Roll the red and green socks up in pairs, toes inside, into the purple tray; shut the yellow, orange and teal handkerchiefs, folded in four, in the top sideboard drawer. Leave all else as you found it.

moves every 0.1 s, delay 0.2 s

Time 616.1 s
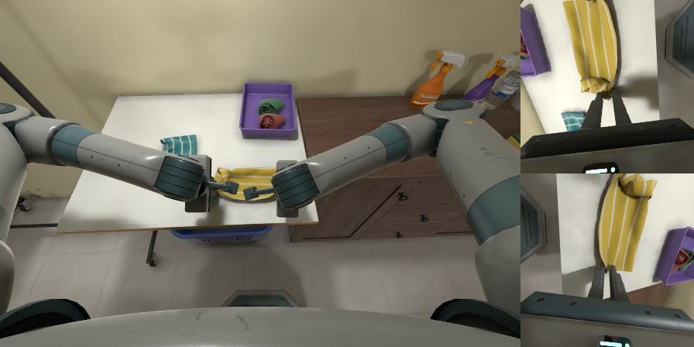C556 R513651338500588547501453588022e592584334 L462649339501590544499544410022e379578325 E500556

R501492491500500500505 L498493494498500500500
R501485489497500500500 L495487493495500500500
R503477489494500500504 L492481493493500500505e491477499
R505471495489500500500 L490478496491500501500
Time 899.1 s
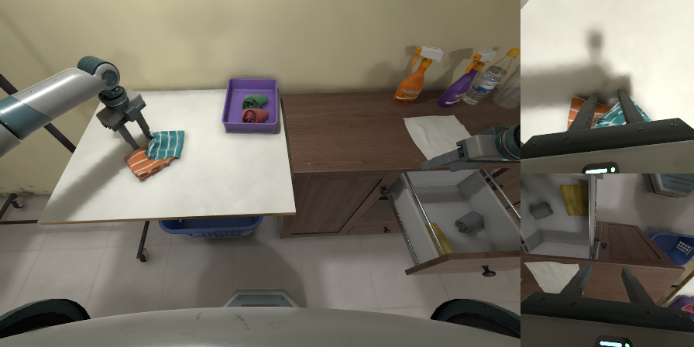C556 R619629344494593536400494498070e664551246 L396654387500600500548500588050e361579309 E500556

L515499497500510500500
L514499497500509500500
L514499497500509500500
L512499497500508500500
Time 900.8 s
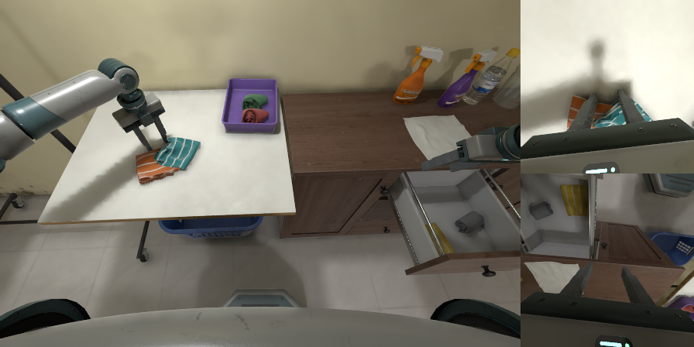C556 R619629344494593536400494498070e664551246 L410654384500600500573500568050e364579312 E500556

L515499491500511500500
L514499491500511500500
L514500490500511499500
L514500489500511499500
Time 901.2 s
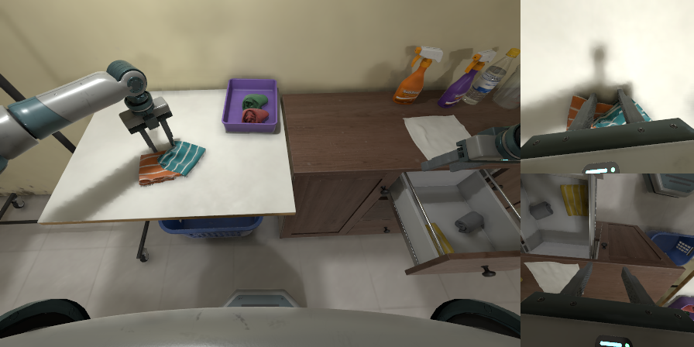C556 R619629344494593536400494498070e664551246 L416654381500600500582500557050e364580313 E500556

L514500489500511500500
L513499489500511500500
L513499488500511500500
L512499488500511500500
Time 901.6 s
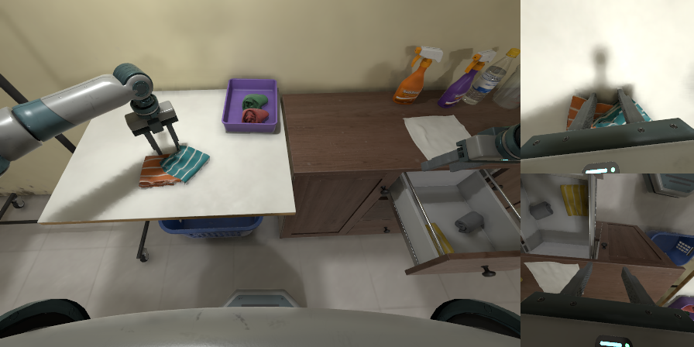C556 R619629344494593536400494498070e664551246 L421654378500600500589499546050e365580313 E500556

L512499487500511500500
L512499487500511500500
L511499487500511500500
L511499487500511500500
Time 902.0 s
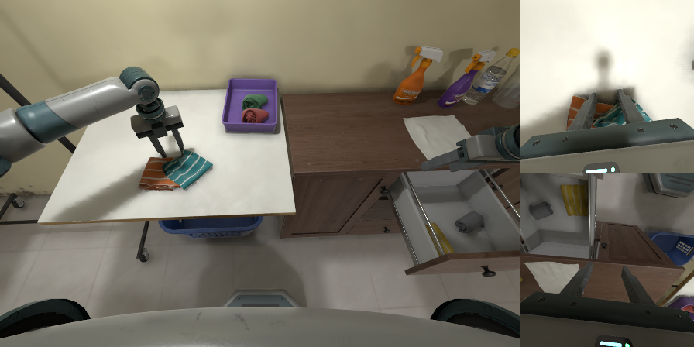C556 R619629344494593536400494498070e664551246 L425654374500600500594500533050e365581313 E500556

L510499486500511500500
L510499485500511499500
L508499485499509499500
L506500485499507500500
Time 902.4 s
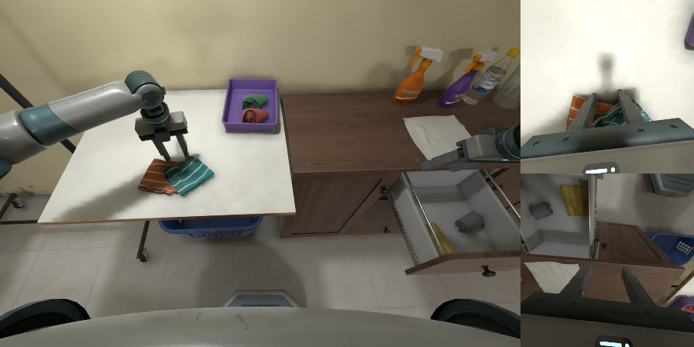C556 R619629344494593536400494498070e664551246 L429654369500600501598500520050e365581313 E500556

L504500487500504500500
L502500490500502500500
L501499493
hold
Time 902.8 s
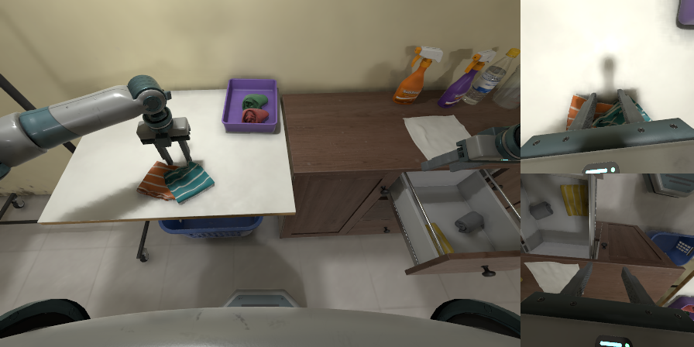C556 R619629344494593536400494498070e664551246 L431654365500600500599500512050e364581312 E500556

hold
hold
L499500497
L499500495500501500500
L499500492
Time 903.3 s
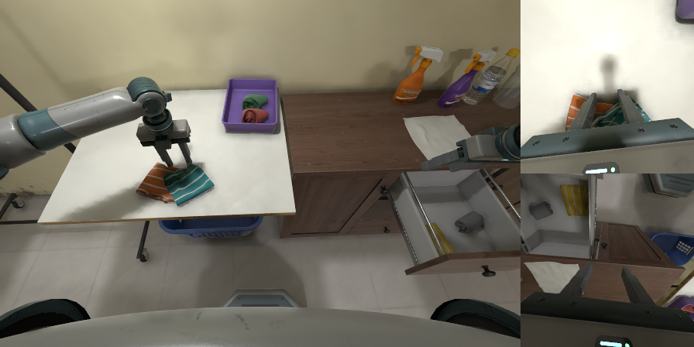C556 R619629344494593536400494498070e664551246 L432654364500600500599500512050e364581312 E500556

L500499489
L501499487e496496498
L501499486e496498497
L501499486e496498497
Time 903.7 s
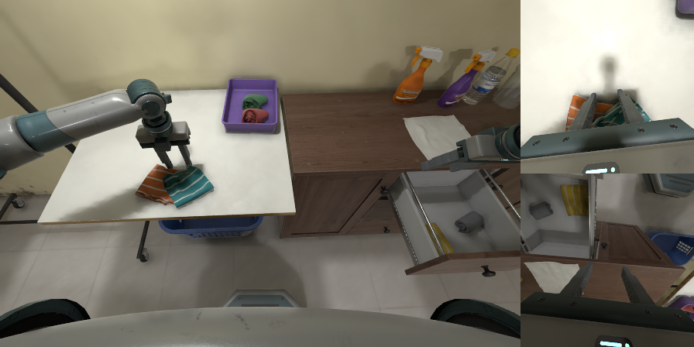C556 R619629344494593536400494498070e664551246 L432654361500600500599500511050e363581311 E500556

L500500485e497501496
L501500486
L501499486
L501499486
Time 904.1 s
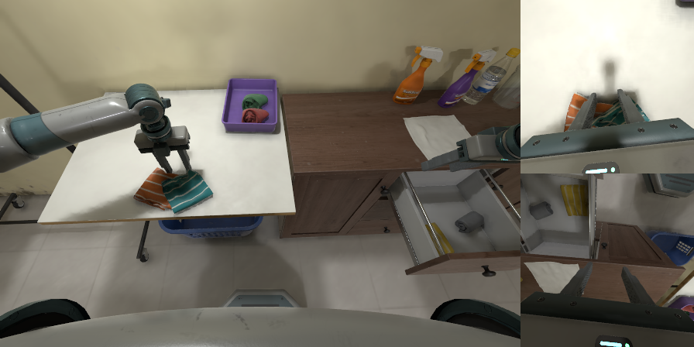C556 R619629344494593536400494498070e664551246 L432654356500600500599500511050e361581309 E500556

L500499486
L501500486
L501499486
L501499486
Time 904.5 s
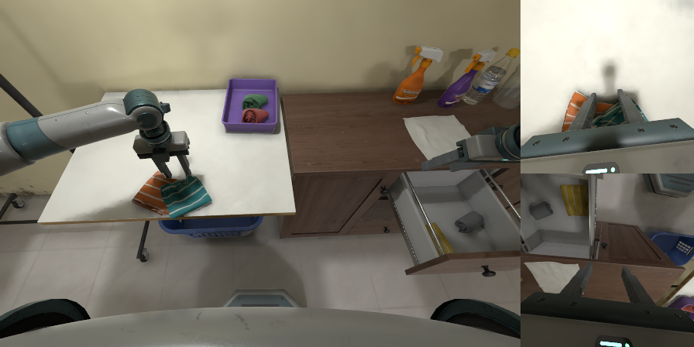C556 R619629344494593536400494498070e664551246 L433654352500600500599500511050e360581307 E500556

L501499487
L501500488
L500500491
L500500494
